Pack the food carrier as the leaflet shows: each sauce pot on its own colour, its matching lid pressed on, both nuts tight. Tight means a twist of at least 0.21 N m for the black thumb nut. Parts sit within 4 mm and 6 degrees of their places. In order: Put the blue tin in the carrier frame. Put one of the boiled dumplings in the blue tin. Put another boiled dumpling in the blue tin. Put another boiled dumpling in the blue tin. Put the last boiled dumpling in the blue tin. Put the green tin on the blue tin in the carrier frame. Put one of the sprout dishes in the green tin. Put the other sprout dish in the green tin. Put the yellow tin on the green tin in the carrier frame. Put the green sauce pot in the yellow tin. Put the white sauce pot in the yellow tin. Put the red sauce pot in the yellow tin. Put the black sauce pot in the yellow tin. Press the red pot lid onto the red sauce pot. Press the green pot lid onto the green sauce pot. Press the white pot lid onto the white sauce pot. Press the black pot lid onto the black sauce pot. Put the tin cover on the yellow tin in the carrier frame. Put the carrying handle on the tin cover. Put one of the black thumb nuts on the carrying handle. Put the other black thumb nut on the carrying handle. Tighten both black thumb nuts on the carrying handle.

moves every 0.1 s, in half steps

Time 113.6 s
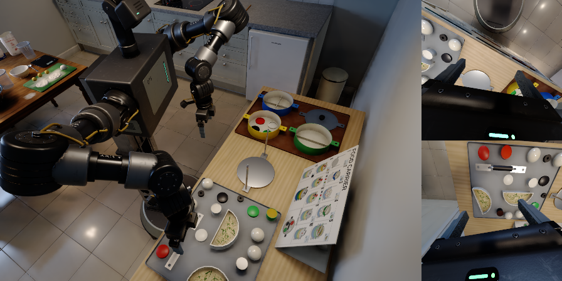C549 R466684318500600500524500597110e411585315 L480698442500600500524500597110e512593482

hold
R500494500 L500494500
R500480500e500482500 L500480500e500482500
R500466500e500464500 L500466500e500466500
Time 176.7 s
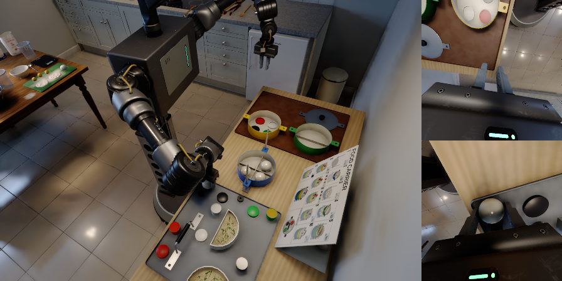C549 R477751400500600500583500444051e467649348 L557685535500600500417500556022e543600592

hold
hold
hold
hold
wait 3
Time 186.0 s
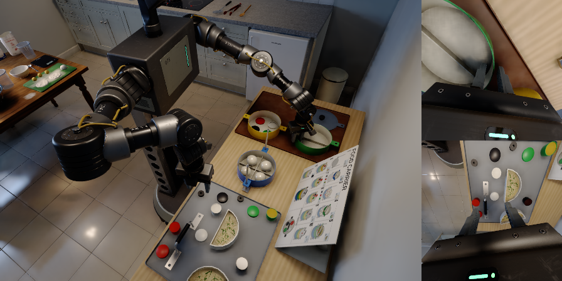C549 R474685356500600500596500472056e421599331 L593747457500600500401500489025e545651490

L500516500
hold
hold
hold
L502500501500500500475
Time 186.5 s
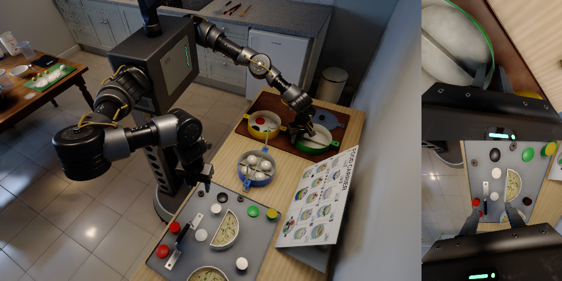C549 R474685356500600500596500472056e421599331 L593748457500600500401500489025e544653489

hold
hold
hold
hold
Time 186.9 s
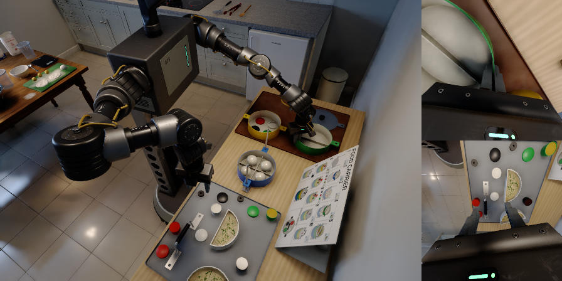C549 R474685356500600500596500472056e421599331 L594748457500600500401500489003e543653489

hold
L500494500
L498482499
L494462498500504500500
L488436497501510498500
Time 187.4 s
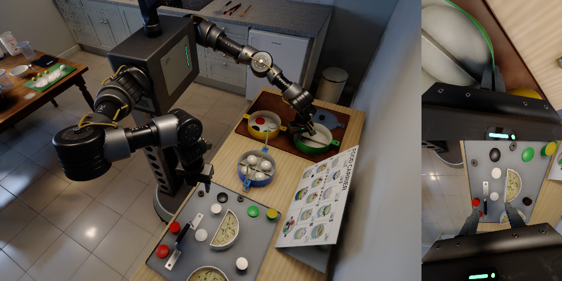C549 R474685356500600500596500472056e421599331 L593746457500600500401500489003e546650491

L475418493500520500500
L460414488500530500500
L448418485500538500500
L442424483500542500500
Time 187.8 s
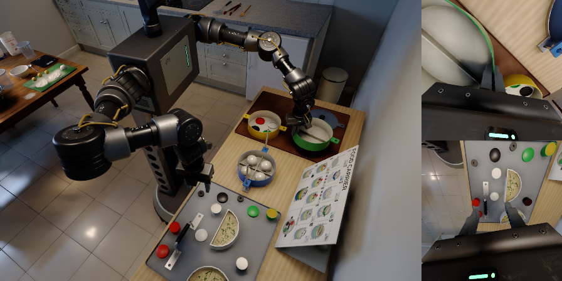C549 R474685356500600500596500472056e421599331 L586730455500600500400500508003e554633500

L442426483500542500500
L444428484500540500500
L444428484500540500500
L444428484500540500500
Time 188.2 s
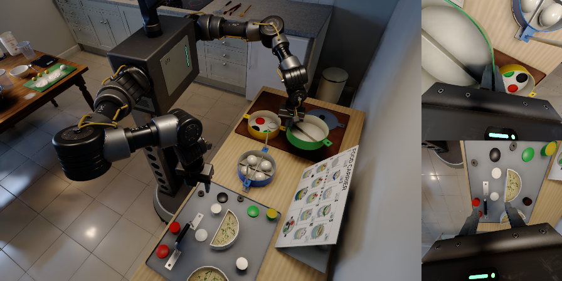C549 R474685356500600500596500472056e421599331 L575715451500600500407500536003e555620504

L444428484500542500500
L444428484500540500500
L444434484500540500500
L443442481500540500500
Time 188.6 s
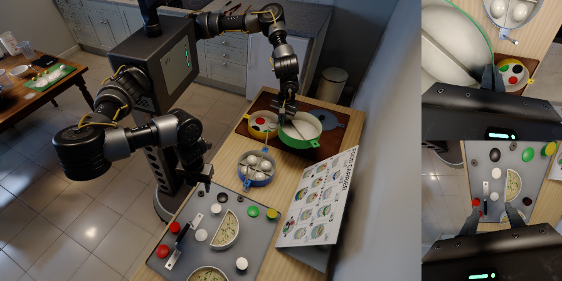C549 R474685356500600500596500472056e421599331 L564702448500600500420500560003e554608504

L445452482501540498500
L445462482501540498500
L444472484500540500500
L444480484499540502500
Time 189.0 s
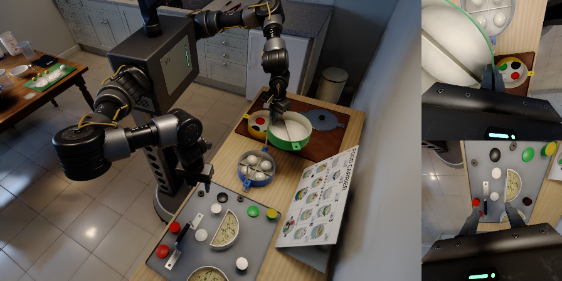C549 R474685356500600500596500472056e421599331 L553694444500600501440499580003e551601501

L445486482498540499500
L445492482498540499500
L444496484498540499500
L444498484498540499500
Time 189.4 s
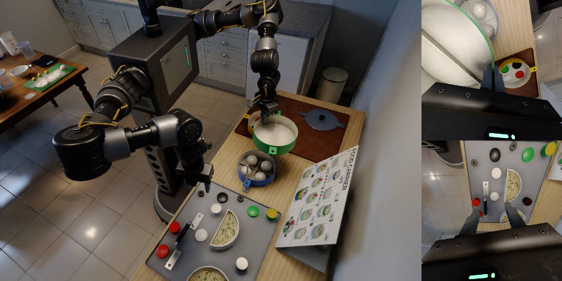C549 R474685356500600500596500472056e421599331 L544692441500600501462499592003e548598497

L451500483498536499500
L458506486498530499500
L471510492498522499500
L485514495
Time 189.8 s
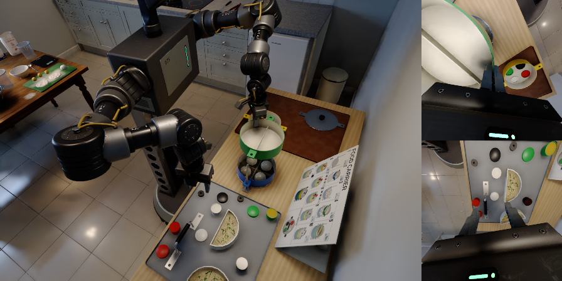C549 R474685356500600500596500472056e421599331 L534694438500600500486500599003e545598492

L496510499498504501500
L500506500
hold
hold
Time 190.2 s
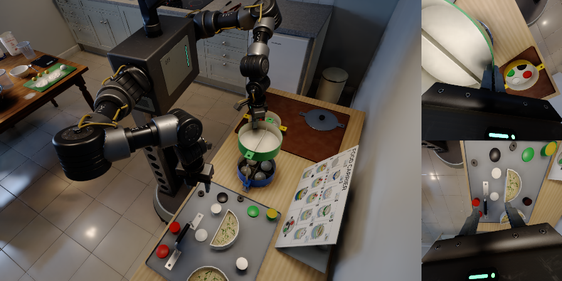C549 R474685356500600500596500472056e421599331 L533695438499600500488500599003e545599492

hold
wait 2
L499508502
L499524502
L498546499
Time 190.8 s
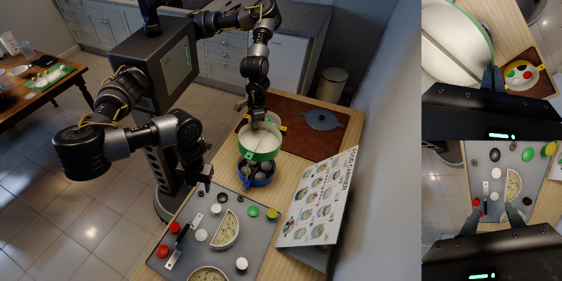C549 R474685356500600500596500472056e421599331 L533698438499600500488500599003e546600492

L499562498499500498500
L500560500
L500548500
L500538500
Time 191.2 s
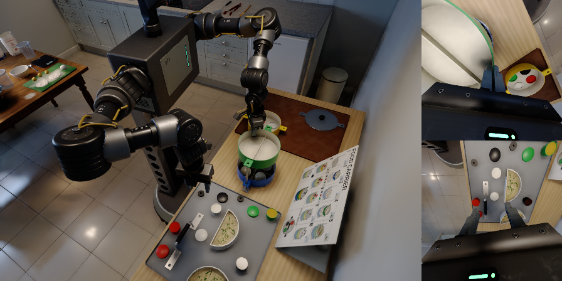C549 R474685356500600500596500472056e421599331 L533709438500600500488500599003e546608489

L498534501
L499526502
L500518500
hold
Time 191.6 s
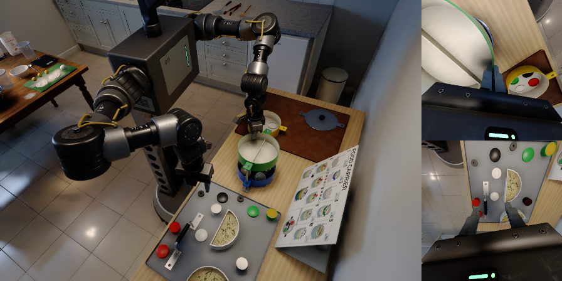C549 R474685356500600500596500472056e421599331 L533715438501600500488500599003e546613488

L501504498
hold
hold
hold
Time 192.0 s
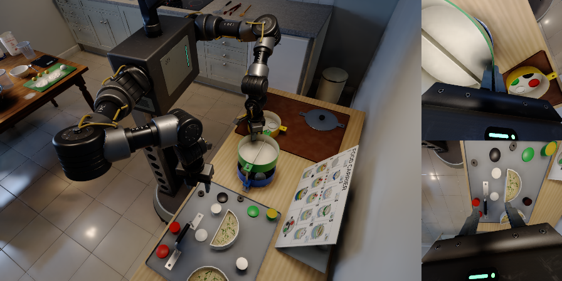C549 R474685356500600500596500472056e421599331 L533716438500600500488500599003e546613488

hold
L500510500
L500524500
L500550500
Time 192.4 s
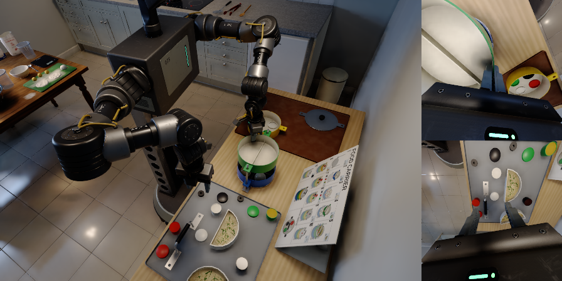C549 R474685356500600500596500472056e421599331 L533718438500600500488500599003e546615488

L500566500
L500566500
L500550500
L500534500
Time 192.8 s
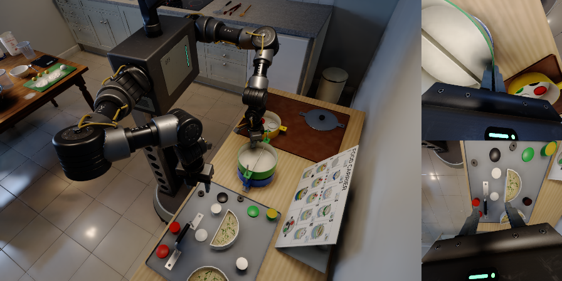C549 R474685356500600500596500472056e421599331 L533730438500600500488500599003e546624486

L498522501
hold
hold
L500502500
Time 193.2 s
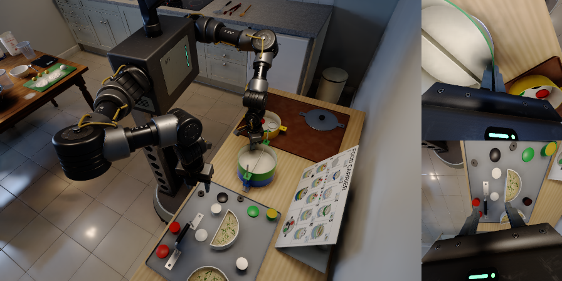C549 R474685356500600500596500472056e421599331 L533733438500600499488501599003e546627486

hold
hold
R500498500500500500487 L500504500501500498519
hold
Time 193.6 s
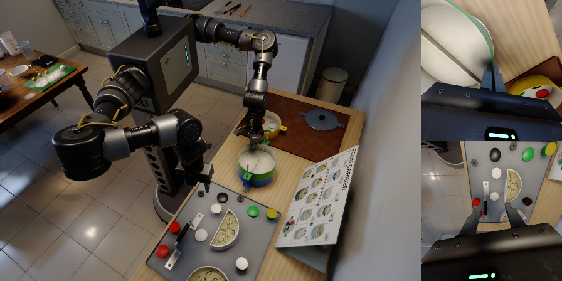C549 R474685356500600500596500472054e421599331 L533733438500600500488500599003e546627486

hold
L500502500
R500500500
R499500502
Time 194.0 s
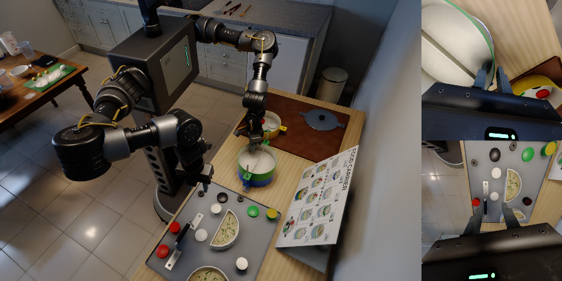C549 R474685356500600500596500472043e421599331 L533733438500600500488500599022e546627485

R502504501 L499494502
R507514498 L499484502
R515530492500504500500 L501462502
R523550486500506500500 L503438505
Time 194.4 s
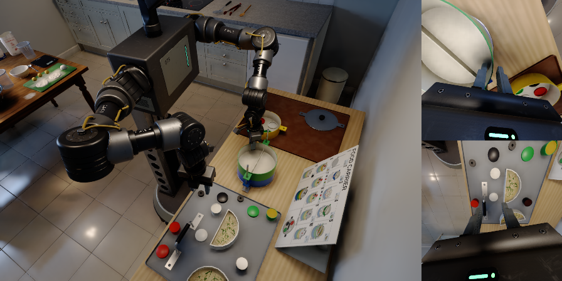C549 R476688355500600500596500471043e423600331 L533730438500600500488500599022e546625486

R532570478500510500500 L506424521500494500500
R541584475500510500500 L512422545500488500500
R545592474498512499500 L520434575501482502500
R548596472498512499500e551562498 L526448595501476502500
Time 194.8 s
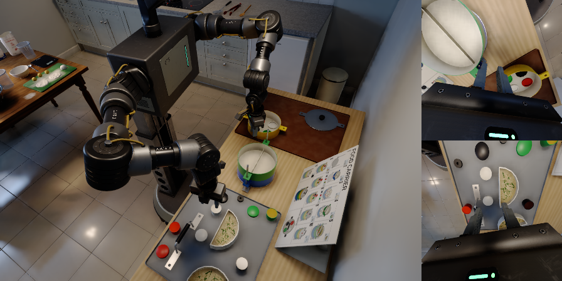C549 R484706350500600500593500463043e432608331 L535714448500600500479500598022e551613495

R548596472498512499500e551562503 L529462607502474501500
R546598472500512500500 L528464608500472500500
R545594474501512498500 L525466605500474500500
R543590473499512498500 L525464607500472500500
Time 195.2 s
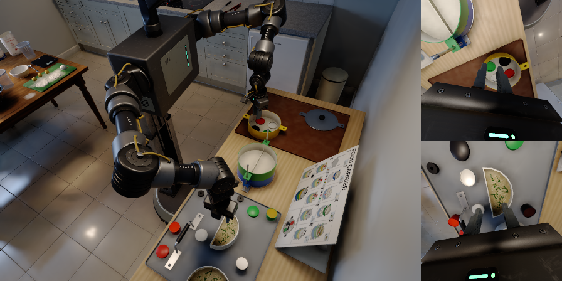C549 R493725344499600501590501456043e443620332 L541707469501600499461501592022e558607516

R536576477499510498500 L527466606502474501500
R525560485 L527466608501472502500
R515542492499504498500 L528464608502472501500
R507526498 L527464608500472500500
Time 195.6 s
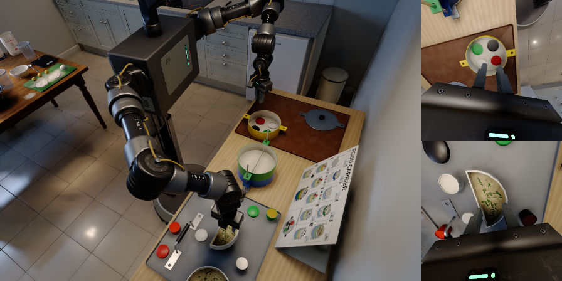C549 R498736341500600500588500452043e449629334 L547700490500600500444500583022e560602539

R500514500 L525464607500474500500e482472618
L525464605502474501500e476476616
R498500499500500500500 L525464605502474501500e469484618
L528466604502474501500e464492616
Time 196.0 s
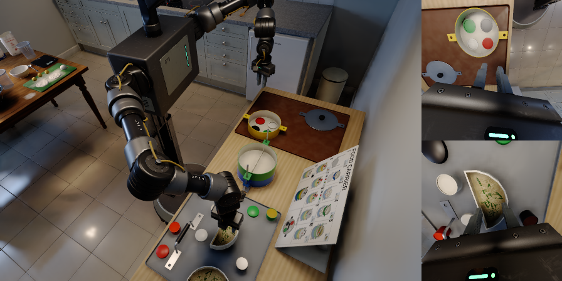C549 R498737341500600500588500452043e450630334 L551693511500600500430500572022e555598564

L526466602502474501500e459496611
L527466600500474500500e452498605
L521472583500478500500
L516478565502484501500
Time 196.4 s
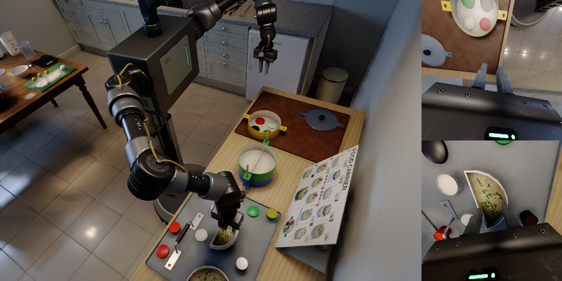C549 R498737341500600500588500452043e450630334 L556687530500600499419500559022e546598585

L510486543502490501500
L507490525502494501500
L505496512502496501500
L503498505
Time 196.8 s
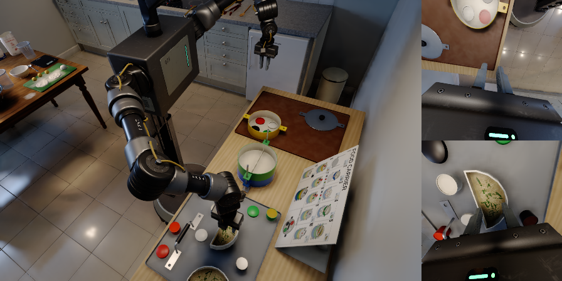C549 R498737341500600500588500452043e450630334 L558685535499600500417499556022e543599591

hold
L500500500501500498500
hold
hold
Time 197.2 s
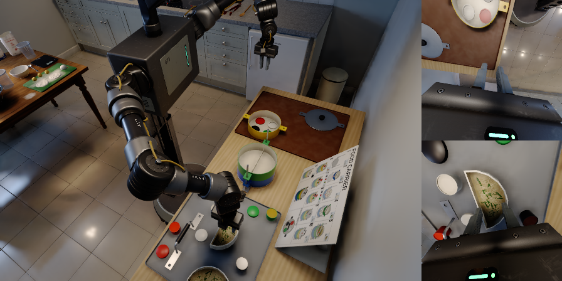C549 R498737341500600500588500452043e450630334 L558685535500600500417500556022e543598591

R500512500
R500524500
R500540500
R502546501
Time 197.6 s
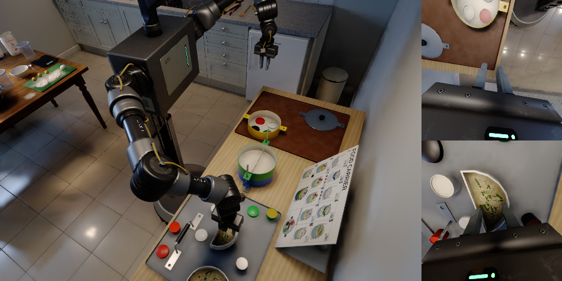C549 R498743341500600500588500452043e451633335 L558685535500600500417500556022e543598591

R500538500
R500524500
R500510500
hold
